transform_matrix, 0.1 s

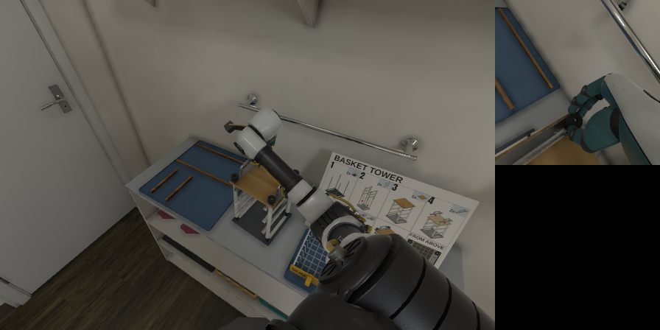R 480 -518 254, 0 0 -100, 68 -73 0, 16, tips 12 32 123, 24 60 125, 6 64 125, -10 43 56, -22 41 51. Base. Head -43 43. Camera 53 -62 786, 53 -50 -68, -68 -73 0
matrix: 0.735 0.678 -0.002 0.480 0.678 -0.735 -0.001 -0.518 -0.002 -0.001 -1.000 0.254; gripper: 0.016; thumb: 0.012 0.032 0.123; index: 0.024 0.060 0.125; middle: 0.006 0.064 0.125; ring: -0.010 0.043 0.056; little: -0.022 0.041 0.051
base: 0.000 0.000 0.000
head: -0.751 0.750

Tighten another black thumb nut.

matrix: 0.736 0.677 -0.005 0.479 0.677 -0.736 -0.001 -0.518 -0.005 -0.003 -1.000 0.254; gripper: 0.003; thumb: 0.012 0.031 0.124; index: 0.024 0.061 0.125; middle: 0.006 0.065 0.125; little: -0.021 0.041 0.051
head: -0.749 0.748
